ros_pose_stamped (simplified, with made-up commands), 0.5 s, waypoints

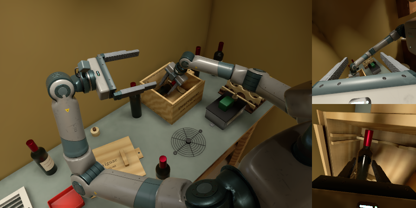R 830 -48 65, 33 29 -90, -86 -29 -41, 63. L 513 210 527, 3 -99 -14, -96 1 -27, 128. Base. Camera -34 425 989, 61 -29 -73, -45 -90 -2
right_pose: {position: {x: 0.8301, y: -0.0480, z: 0.0651}, orientation: {x: -0.801, y: 0.554, z: -0.054, w: 0.220}}
right_gripper: {position: 0.0633}
left_pose: {position: {x: 0.5127, y: 0.2095, z: 0.5273}, orientation: {x: 0.462, y: -0.597, z: 0.529, w: 0.388}}
left_gripper: {position: 0.1280}
base: {forward: 0.0000, left: 0.0000, turn_left: 0.000}

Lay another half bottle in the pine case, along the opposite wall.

right_pose: {position: {x: 0.8222, y: -0.0641, z: 0.1909}, orientation: {x: -0.813, y: 0.532, z: -0.061, w: 0.228}}
left_pose: {position: {x: 0.5123, y: 0.2097, z: 0.5276}, orientation: {x: 0.462, y: -0.597, z: 0.529, w: 0.387}}
